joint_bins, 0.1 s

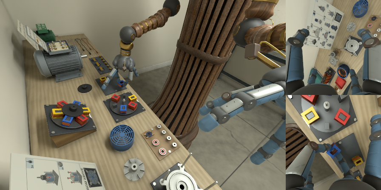R joints 6 -10 -15 93 -3 -74 91, 488 -154 67, 16 2 -99, 14 -99 0, 26, tips 0 -23 179, 139 0 163, 0 23 179, -140 0 163. L joints 15 4 20 111 28 -88 26, 634 455 356, 61 -17 -77, -50 -84 -20, 195, tips 0 110 179, 110 0 179, 0 -110 179, -110 0 179. Torso joints 706. Base. Camera 877 418 590, -53 -52 -67, -75 66 8

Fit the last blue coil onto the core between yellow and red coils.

124 133 127 126 133 125 103 15 128 128 128 126 128 129 128 128 128 130 128 129 128 128 128 128 128 128 128 255 128 128 128 128 128 128 128 128 128 128 128 128 128 128 128 128
